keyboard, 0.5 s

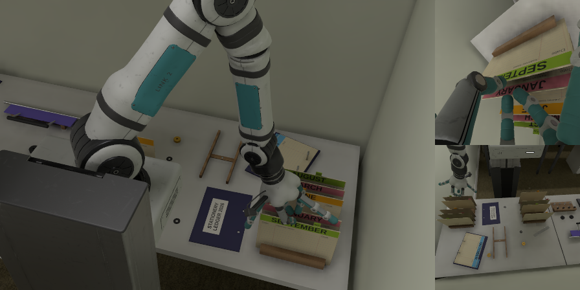R 214 951 738, 42 90 -6, 23 -5 97, 16, tips 0 -16 147, 113 -36 129, 9 13 147, -10 13 147, -111 -36 131. Base. Camera 1135, 2 69 72, 100 -2 0

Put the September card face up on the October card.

> f29
